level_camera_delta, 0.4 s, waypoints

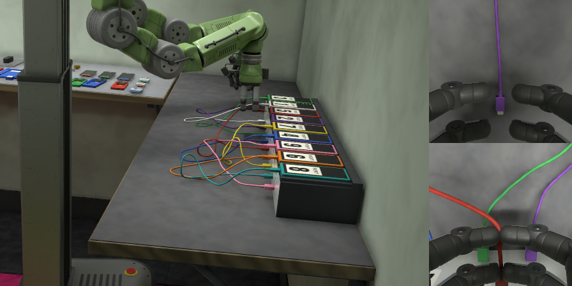R 141 437 1657, 5 100 -2, 6 1 100, 0, tips 18 -7 131, 18 7 131, -18 8 131, -18 -8 131. L 144 462 2052, 0 100 0, -72 0 70, 16, tips 18 16 130, 18 -16 131, -18 -16 131, -18 16 131. Base. Camera 523, 3 31 95, 100 -8 0

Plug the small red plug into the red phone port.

R510498500500501503500t500504497i500493496m500494497r500506497 L500500500500500500500t500500500i500500500m500500500r500500500 B500500500
